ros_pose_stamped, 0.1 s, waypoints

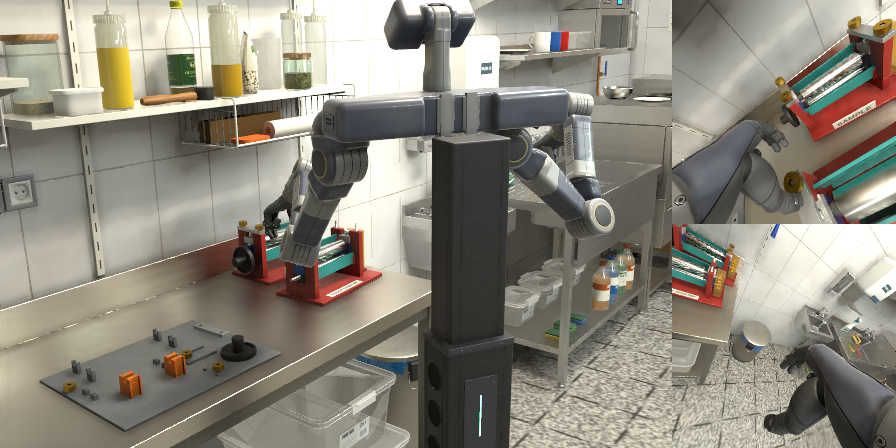R 282 -463 361, 0 0 -100, 100 1 0, 70, tips 15 4 124, 24 89 126, 6 89 125, -10 41 65, -22 39 59. L 610 199 191, -1 0 -100, -84 -55 1, 67, tips 13 -2 124, 24 -84 125, 6 -85 125, -10 -40 66, -21 -39 59. Base. Camera -1357 740 768, 91 -33 -26, -35 -94 -3
right_pose: {position: {x: 0.2819, y: -0.4631, z: 0.3611}, orientation: {x: -0.705, y: -0.709, z: -0.001, w: 0.001}}
right_gripper: {position: 0.0702}
right_thumb: {thumb_x: 0.0148, thumb_y: 0.0040, thumb_z: 0.1245}
right_index: {index_x: 0.0238, index_y: 0.0889, index_z: 0.1256}
right_middle: {middle_x: 0.0064, middle_y: 0.0894, middle_z: 0.1253}
right_ring: {ring_x: -0.0099, ring_y: 0.0406, ring_z: 0.0655}
right_little: {little_x: -0.0217, little_y: 0.0392, little_z: 0.0591}
left_pose: {position: {x: 0.6096, y: 0.1993, z: 0.1912}, orientation: {x: 0.879, y: -0.476, z: -0.004, w: 0.001}}
left_gripper: {position: 0.0674}
left_thumb: {thumb_x: 0.0128, thumb_y: -0.0020, thumb_z: 0.1237}
left_index: {index_x: 0.0236, index_y: -0.0843, index_z: 0.1251}
left_middle: {middle_x: 0.0060, middle_y: -0.0845, middle_z: 0.1249}
left_ring: {ring_x: -0.0098, ring_y: -0.0404, ring_z: 0.0658}
left_little: {little_x: -0.0214, little_y: -0.0392, little_z: 0.0594}
base: {forward: 0.0000, left: 0.0000, turn_left: 0.000}

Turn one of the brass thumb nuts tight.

right_pose: {position: {x: 0.2821, y: -0.4630, z: 0.3611}, orientation: {x: -0.705, y: -0.709, z: -0.001, w: 0.000}}
right_gripper: {position: 0.0709}
right_thumb: {thumb_x: 0.0147, thumb_y: 0.0041, thumb_z: 0.1245}
right_ring: {ring_x: -0.0099, ring_y: 0.0405, ring_z: 0.0648}
right_little: {little_x: -0.0214, little_y: 0.0392, little_z: 0.0587}
left_pose: {position: {x: 0.6105, y: 0.1988, z: 0.1906}, orientation: {x: 0.879, y: -0.476, z: -0.005, w: -0.002}}
left_gripper: {position: 0.0505}
left_thumb: {thumb_x: 0.0158, thumb_y: -0.0163, thumb_z: 0.1241}
left_index: {index_x: 0.0236, index_y: -0.0847, index_z: 0.1248}
left_middle: {middle_x: 0.0059, middle_y: -0.0846, middle_z: 0.1248}
left_ring: {ring_x: -0.0099, ring_y: -0.0404, ring_z: 0.0657}
left_little: {little_x: -0.0208, little_y: -0.0390, little_z: 0.0586}
base: {forward: 0.0004, left: -0.0001, turn_left: -0.001}
